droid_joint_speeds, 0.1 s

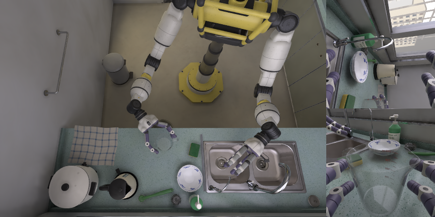R joints 37 16 -7 76 -100 64 -148, 973 -207 82, 53 81 -24, 84 -55 0, 139, tips 29 -86 235, 29 79 235, -29 79 235, -29 -79 235. L joints 35 10 -4 93 -134 53 -35, 1016 235 213, 84 -52 -16, 4 -23 97, 202, tips 29 117 235, 29 -117 235, -29 -117 235, -29 117 235. Torso joints 579. Camera 1107 -162 1389, -28 -9 -96, -28 96 -1

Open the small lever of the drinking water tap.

[0.00, 0.00, 0.00, 0.00, 0.00, 0.00, 0.00, 0.42, 0.000, 0.026, 0.006, 0.000, -0.058, 0.003, 0.000, -0.058, 0.003, 0.000, 0.058, 0.003, 0.00, 0.00, 0.00, 0.00, 0.00, 0.00, 0.00, 0.00, 0.000, 0.000, 0.000, 0.000, 0.000, 0.000, 0.000, 0.000, 0.000, 0.000, 0.000, 0.000, 0.000]
